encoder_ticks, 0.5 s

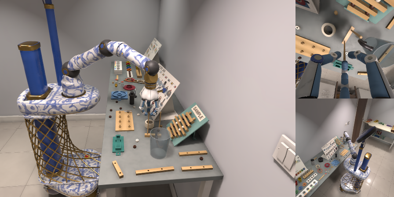R joints 25 53 -29 54 24 77 46, 533 -377 163, 0 0 -100, -9 -100 0, 21, tips 0 -19 145, 16 9 145, -15 9 145. Torso joints 573. Base. Camera 384 -1266 701, 14 88 -45, 99 -13 5
2338,2649,1715,2668,2316,2928,2568,21,0,-19,145,16,9,145,-15,9,145,573,0,0,2048

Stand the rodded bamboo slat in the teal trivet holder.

2334,2685,1729,2724,2327,2840,2554,3,0,-9,144,5,2,142,-4,2,142,573,0,0,2048
